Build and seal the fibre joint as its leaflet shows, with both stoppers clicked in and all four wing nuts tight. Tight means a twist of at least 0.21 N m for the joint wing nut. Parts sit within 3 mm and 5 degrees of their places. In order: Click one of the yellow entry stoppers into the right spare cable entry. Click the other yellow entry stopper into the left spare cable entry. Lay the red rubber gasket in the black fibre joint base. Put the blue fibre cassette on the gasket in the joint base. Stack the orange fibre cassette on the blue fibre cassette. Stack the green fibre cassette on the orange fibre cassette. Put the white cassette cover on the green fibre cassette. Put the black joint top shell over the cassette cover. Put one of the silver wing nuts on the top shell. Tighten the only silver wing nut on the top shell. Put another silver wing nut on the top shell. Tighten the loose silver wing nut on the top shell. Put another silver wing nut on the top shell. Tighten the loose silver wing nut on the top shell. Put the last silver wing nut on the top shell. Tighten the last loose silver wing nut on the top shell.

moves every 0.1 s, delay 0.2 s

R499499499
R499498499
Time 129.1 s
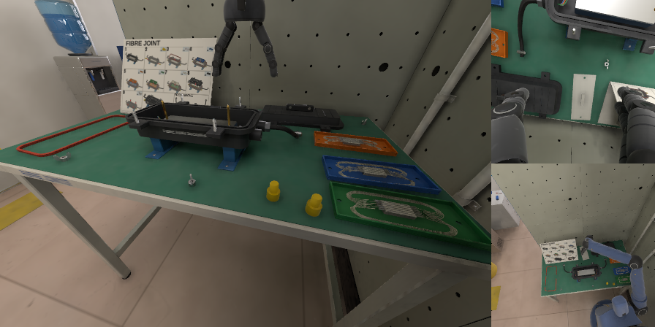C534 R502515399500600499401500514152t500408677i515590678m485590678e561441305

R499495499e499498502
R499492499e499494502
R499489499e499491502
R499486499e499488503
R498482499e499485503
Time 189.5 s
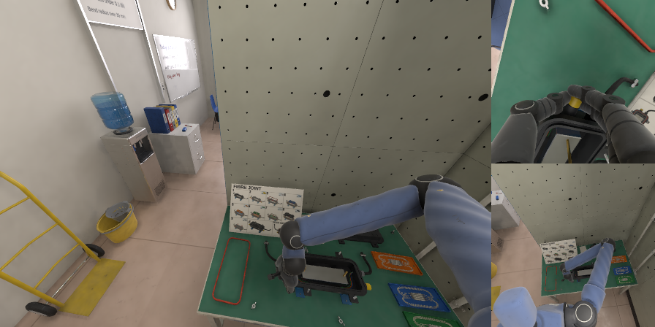C534 R545712332503598521474480595003t500485675i515500673m485522679e640589339

hold
R499499499
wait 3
Rt500511495i500499499m500486496
Rt500503499i500499500m500496499
Rt500499500i500501500m500501500
Rt500498500i500502500m500502500
Rt500497500i500504500m500503500
Rt500496500i500507501m500504500
Rt500490500i500522503m500507499
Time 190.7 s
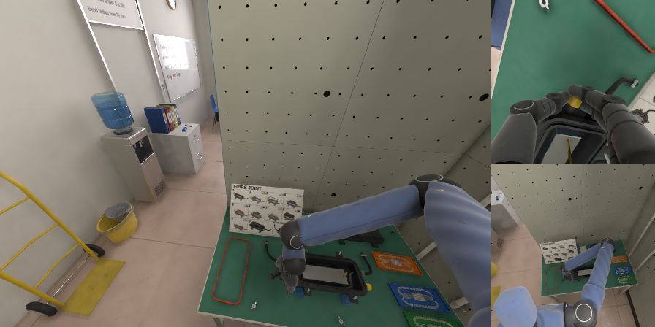C534 R545712331503598521474480595007t500483675i515501673m485525679e640589338

Rt500492501i500528504m500503499
Ri500520503m500499499
Ri500507502m500496500
hold
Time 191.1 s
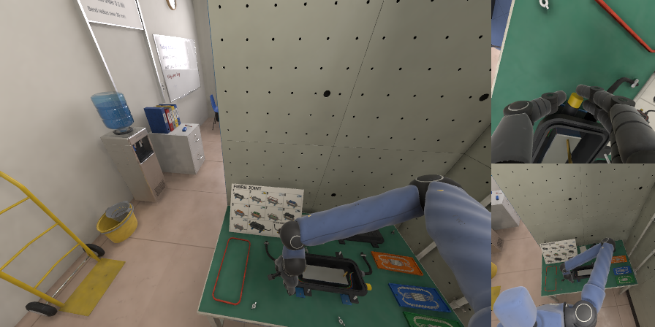C534 R545712331503598521474481595030t500474676i515523677m485529678e640589338

Ri500498500m500498500
hold
Ri500499500
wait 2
R497497499
R493489501
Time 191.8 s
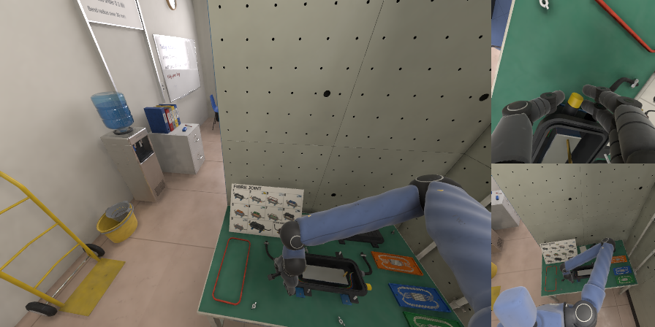C534 R545712331503598521474481595030t500473676i515526678m485526678e640589338

R489480503e491484510
R487470503499497499500e482461520
R487466503498495498500e480455521
R490468502498495498500e488464513
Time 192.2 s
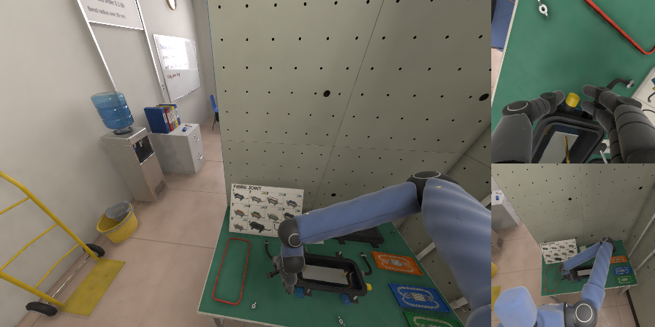C534 R542706332502598521474480595030t500473676i515525678m485526678e634581344

R494477501499496498500e495479506
R497488500e500490502
R498496499e502497500
hold
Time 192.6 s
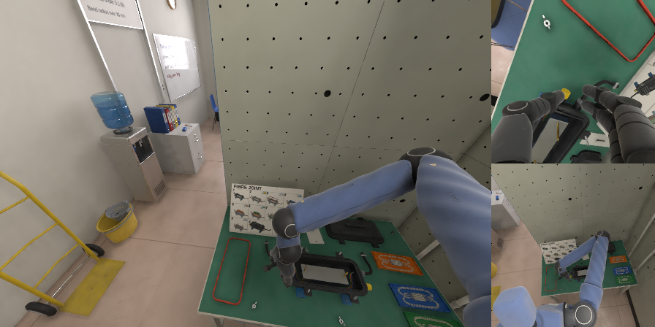C534 R539695333503598520467483593030t500473676i515525678m485526678e630570348

hold
Rt500499500i500501500
R499499499t500489504i500511503m500511503
Rt500471507i500528505m500529505
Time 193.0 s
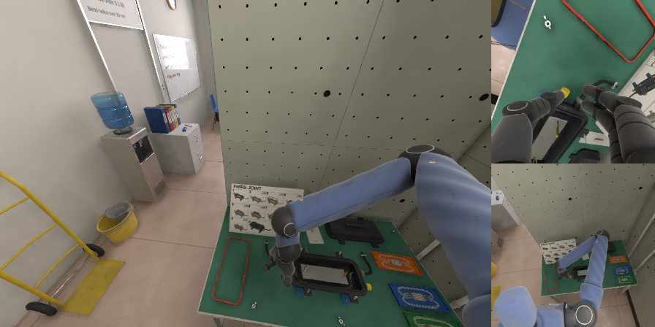C534 R539695333503598519467483593030t500473676i515525678m485526678e629570349

Rt500453504i500549503m500549503
Rt500451497i500548498m500548498
Rm500533495
Rt500481494i500519495m500518495
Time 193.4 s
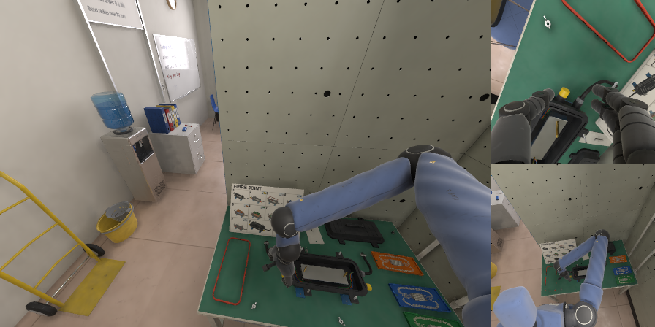C534 R539695333504598519467483593106t500435683i515564684m485564684e629570349

Rt500490496
Rt500494498
Rt500498500
R495500500499498500500t500508501i500493500m500494500
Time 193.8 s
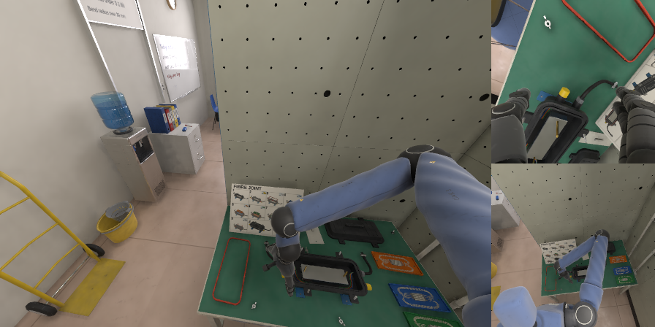C534 R539695333504598519467483593152t500408676i515589678m485589679e629570348

R485502503498495499500t500513500i500488500m500489500e488498506
R475505507498491497500t500511500i500489500m500489500e467489518
R465507510497488496500t500509499i500489499m500490499e455487523
R460508512496486496500t500507500i500489500m500490500e457494520
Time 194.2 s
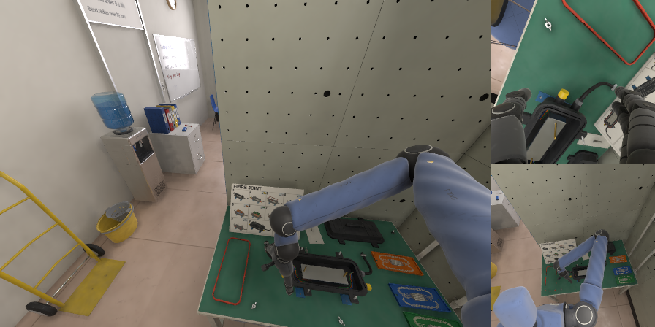C534 R533696335504598517460486590137t500419677i515579678m485579679e620568353

R459509512495484496500t500506500i500489500m500490500e459504515
R461510512495483496500t500506500i500488500m500489500e462506513
R461509512495482496500t500507500i500488500m500489500
R459509512495482497500t500508500i500488500m500489500
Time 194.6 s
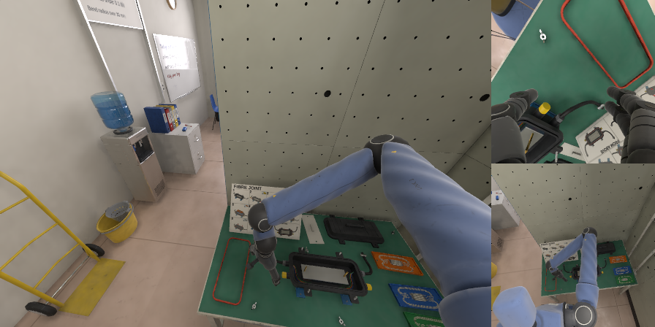C534 R520700339507599513442494581119t500426677i515567678m485568679e601567360

R459509511495482497500t500508500i500488500m500489500
R459509512495481497500t500509499i500488498m500489499e459506507
R459509512495481497500t500509500i500488493m500489497e457505506
R459510512494482497500t500509500i500488487m500488491e458505505
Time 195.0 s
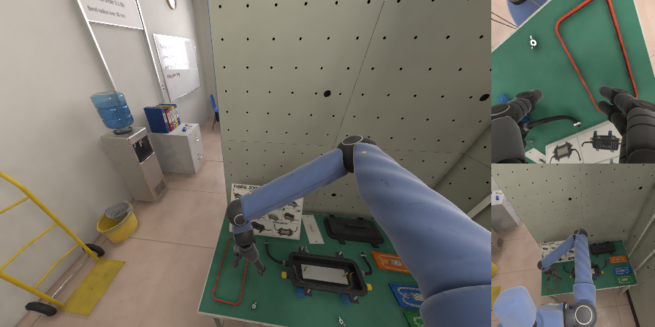C535 R501706345510599506420504560091t500437677i515550678m485552678e582571364

R460510512494483498500t500509500i500488485m500487485e461507503
R460509512495484499500t500510499i500489489m500488485e462504502
R461509512495485499500t500511492i500490495m500489491
R464508511496486499500t500512487i500491499m500490497
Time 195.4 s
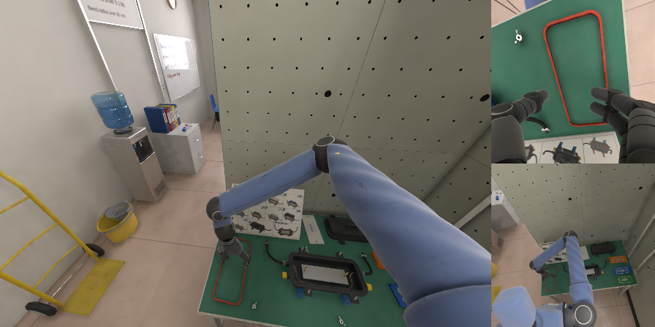C535 R486709349513599501409511539066t500447677i515535663m485537666e564572366

R470506508497489499500t500512484i500488499m500489499
R479504505498493500500t500511489i500495500m500489500
R490502502t500509495i500495500m500495500
R498500500500499501500t500507499i500497500m500496500
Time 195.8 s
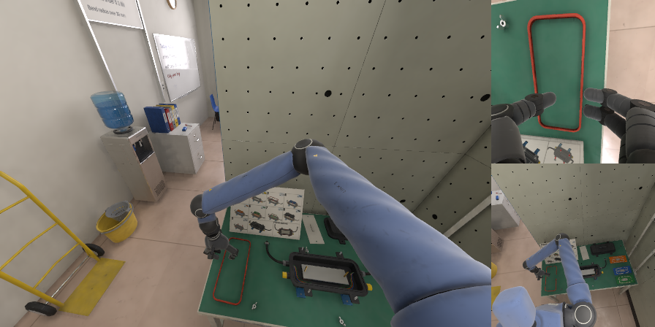C535 R472713354515599497403515520034t500465660i515521660m485522660e551574365

R500499499t500505500
Rt500506500
Rt500507500
hold
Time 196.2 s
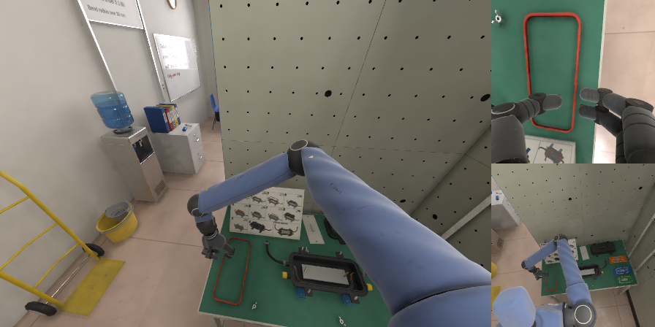C535 R471713354514599497403515519024t500472659i515519660m485519660e550575365

Rt500501500i500499500m500499500
Rt500502498i500497499m500497499
Rt500500499i500499500m500499500
Rt500502500i500501500m500501500
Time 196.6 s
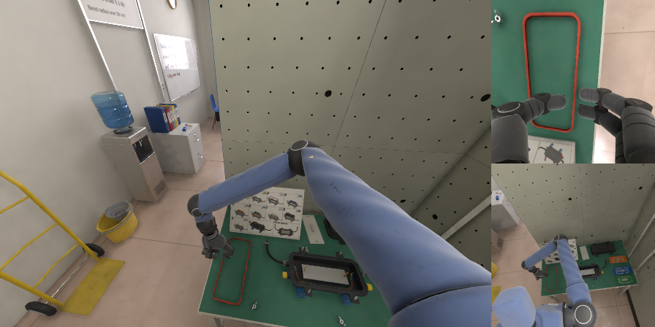C535 R471713354514599497403514519016t500479658i515518660m485518660e551575365

hold
hold
R500499499
R501500499
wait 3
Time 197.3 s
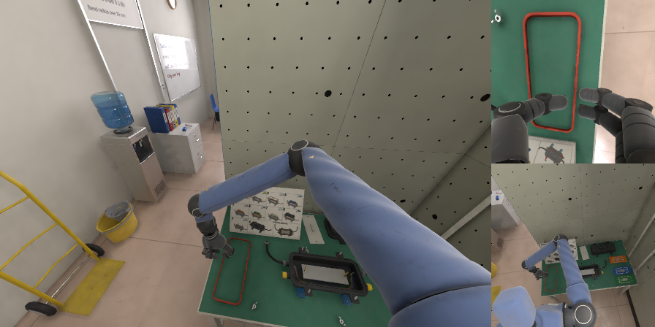C535 R471714354514599497403514519016t500480658i515518660m485518660e551575365

R499507497
R500517495501500499500
R500526493
R499529494e493520496
R500526496e494518496
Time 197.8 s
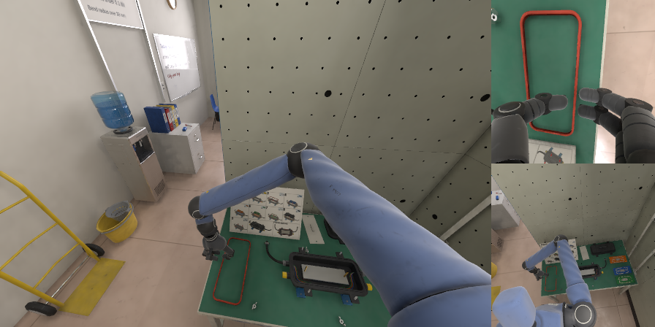C534 R472719353515599497403515519016t500480658i515519660m485518660e549580364

R500518498e497513497
R500509499e500507499
hold
hold
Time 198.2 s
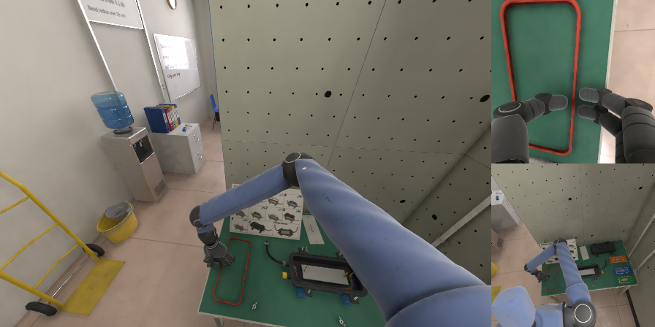C535 R472729351515599497403515519016t500480658i515519660m485518660e547586363

hold
hold
R499501499
R499503500
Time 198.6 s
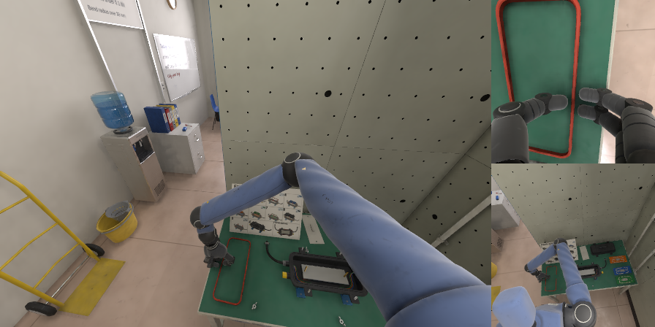C534 R472729352515599497403515519016t500480658i515519660m485518660e547585363

R499503500
R500502499
R500502499
R499502500
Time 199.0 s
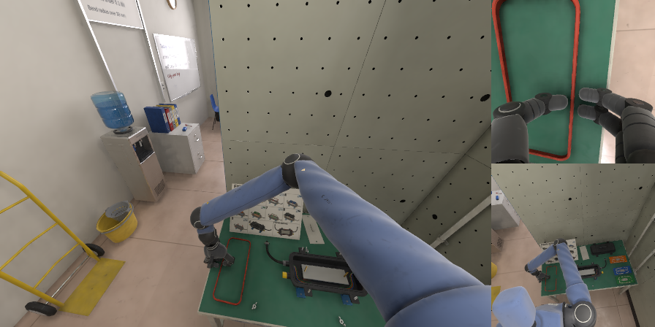C535 R472731352515599497403515519016t500480658i515518660m485518660e547586363

R500499499
R500498499i500501501m500501501
Ri500501501
hold
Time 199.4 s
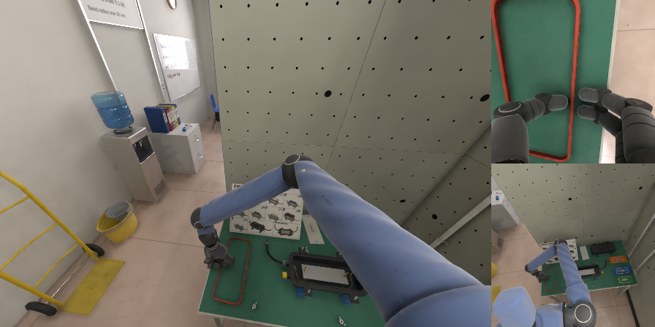C535 R472731352515599497403515519016t500480658i515518660m485518660e547587363

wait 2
Rt500505500i500495500m500495500
hold
Ri500495500m500495500
Rt500503500i500495500m500495500
Rt500503500i500495500m500495500
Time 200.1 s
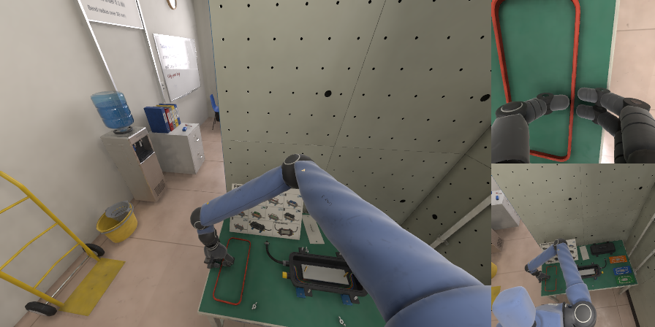C534 R472731352515599497403515519008t500484658i515514660m485514660e547587363

Rt500503500i500495500m500495500
Rt500504500i500496500m500496500
Rt500504500i500497500m500497500
Rt500502498i500498498m500498498
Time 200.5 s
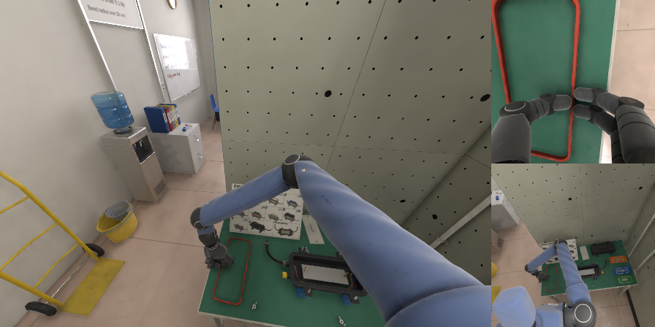C535 R472731352515599497403515519000t500487659i515509660m485509660e547586363

R500500500i500497498m500497498
Rt500505497i500495497m500495497
hold
hold
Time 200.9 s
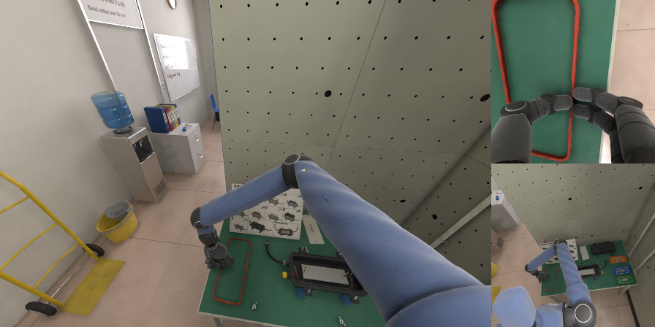C534 R472731352515599497403515519000t500487658i515509660m485509660e547587363

Rt500506497i500495498m500494498
hold
Rt500507496i500494497m500494497
hold
Rt500508495i500493496m500493496
hold
Rt500509495m500492496
hold
Rt500510494i500492495m500491495
hold
Rt500511493i500491495
hold
Rt500512492i500490494m500490494
hold
R500499499
R500498499t500513492i500489494m500489494
R499496499
R499492499t500514491i500488493m500488493
R500487499
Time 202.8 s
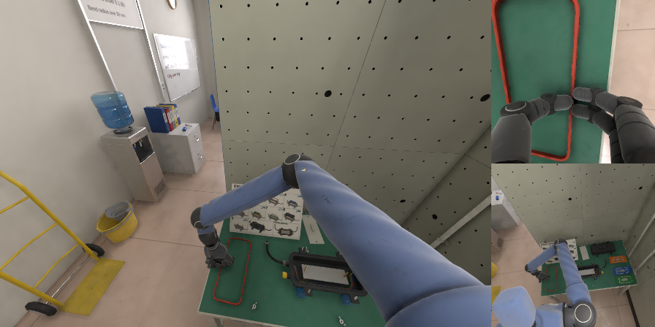C535 R472730352515599497403515519000t500487659i515509661m485509661e547586363

R500479499t500515489m500487492
R500471498500499500500
R503460498499495501500t500516489i500487492e510472505
R508452497498492501500e516462506
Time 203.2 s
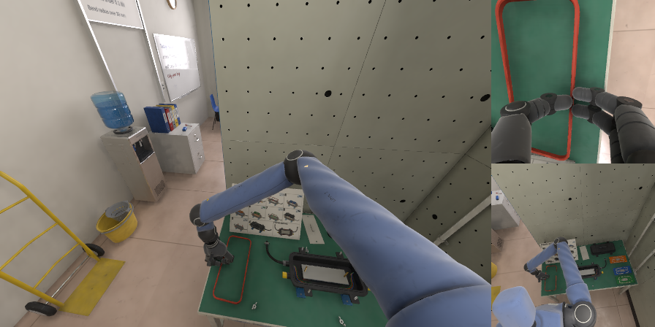C535 R472720352514599498403514518000t500487659i515508661m485508661e550581364

R515450495498489501500e522460505
R522452493498487501500t500517488i500486491m500486491e528463503
R528455491498486501500e533463502
R533460490497486501500t500518487i500485491m500485490
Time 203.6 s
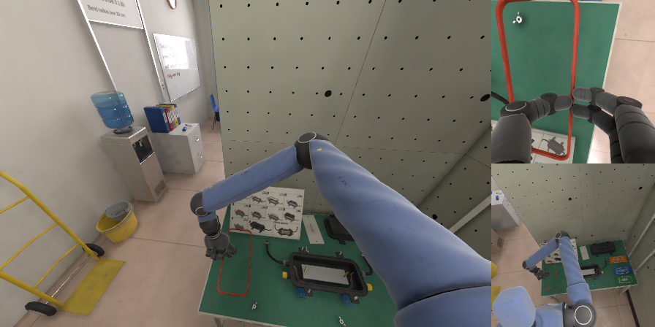C535 R478702350512599498401513503000t500487659i515508661m485508661e559565366

R538465489497484501500
R541466489498483501500
R543471487497483501500e545472492
R544474487497482501500e549471490
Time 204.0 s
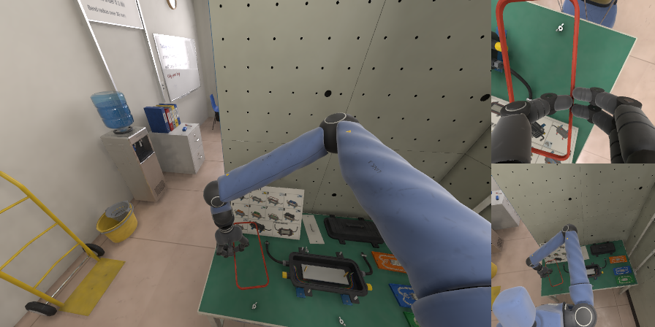C535 R494686346510599499403510480000t500487659i515508661m485508661e577550365

R546478487498482501500
R548480486498481501500
R549484485498481501500
R549486486498481501500e555484479
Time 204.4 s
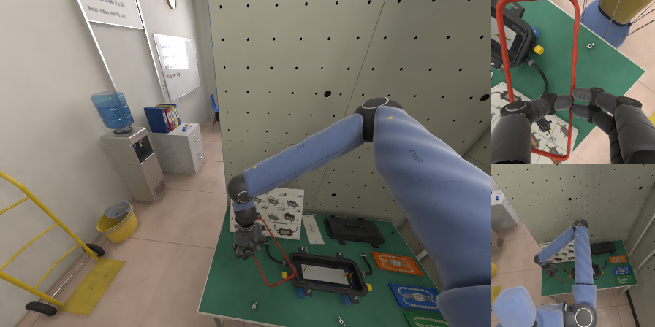C534 R513676341508600499411506454000t500487659i515508661m485508661e598539360

R550488486498481501500e557485475
R550489486498481501500e560489471
R551492485499481501500e561494467
R550494485499482501500e561496464
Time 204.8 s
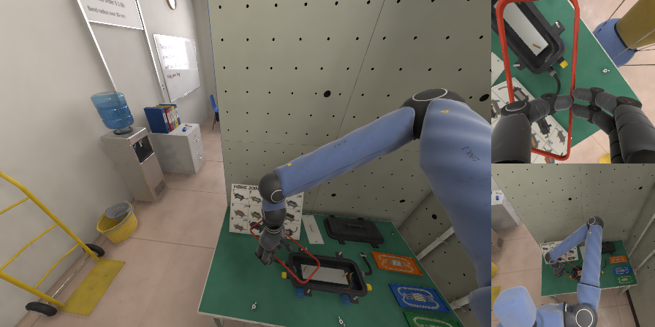C534 R535671335505600499428503431000t500487659i515508661m485508661e622533350

R551497485499482501500e560499460
R550499486499482501500e560501456
R551502485499483501500e559505451
R550504485500484501500e556508448
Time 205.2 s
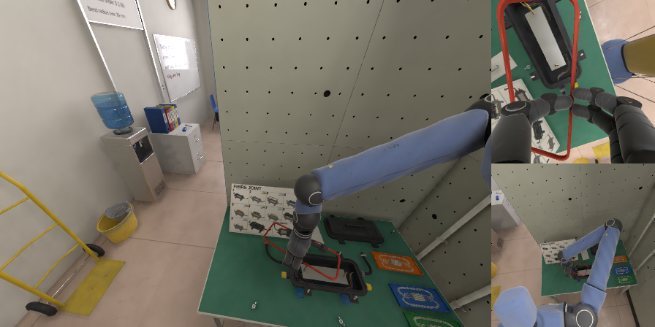C534 R557670329502600499450501414000t500487659i515508661m485508661e647532334

R550508485500484501500e555512444
R548513485500484501500e552516442
R544519487500486500500e544520447
R536522489500488500500e534524455
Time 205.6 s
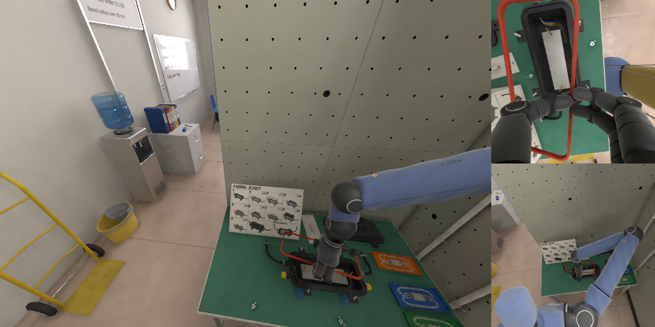C534 R578674324500600500472500404000t500487659i515508661m485508661e670537311

R522523493500490500500e525529467
R510519496501494500500e516530478
R502510498
R499502498500499499500
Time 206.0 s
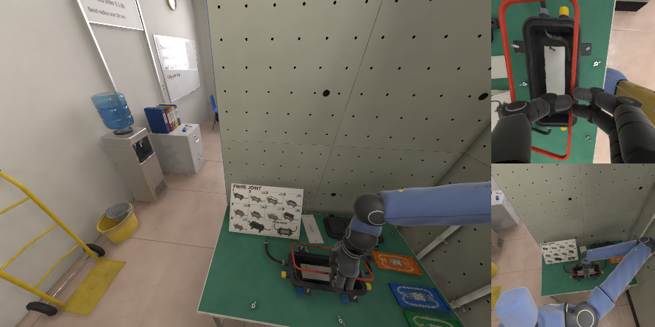C534 R589684321499600500486500401000t500487659i515508661m485508661e680547298

hold
hold
R499499499
hold
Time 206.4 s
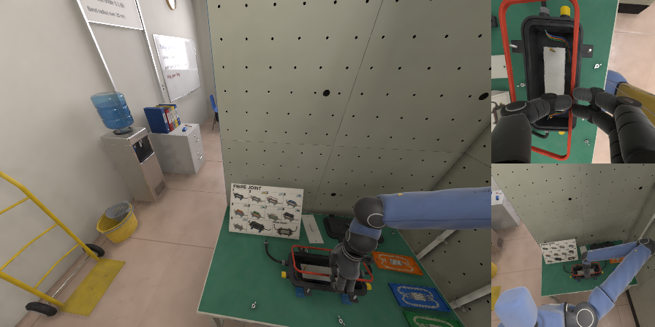C534 R589684321499600500487499401000t500487659i515508661m485508661e681548298

Rt500519486
hold
hold
hold
hold
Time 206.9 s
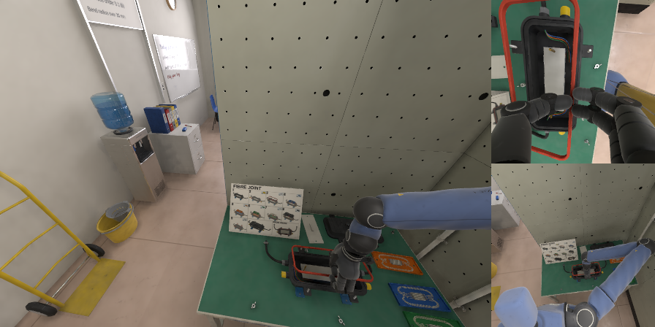C534 R589685321499600500487500401000t500487659i515508661m485508661e681548298

R497498499
hold
hold
R498510498501500500500e506518492
R497522495501500501500
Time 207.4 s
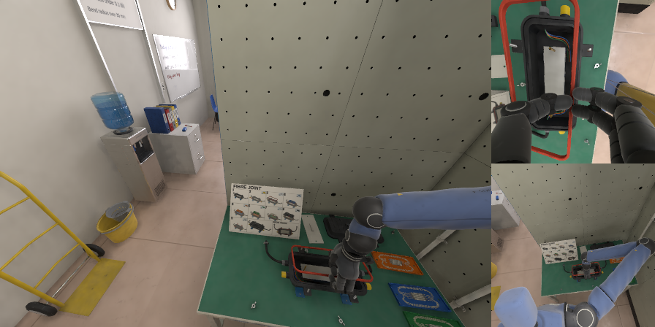C534 R589685321499600500487500401000t500487659i515508661m485508661e680549299

R498531493
R499533495e503530494
R498529496e504533491
R498522496501500500500e507531486
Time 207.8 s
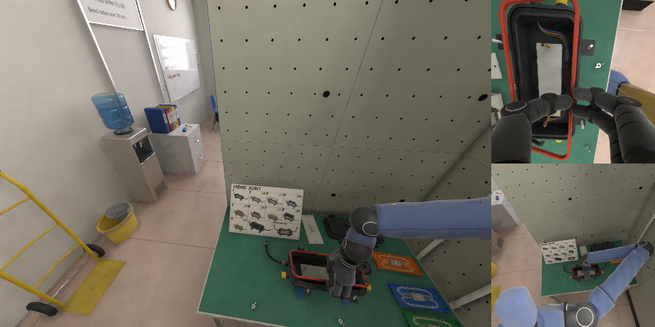C534 R588697320499600500487500401000t500487659i515508661m485508661e681561298

R498515497e505522488
R498511497
R498507498
hold
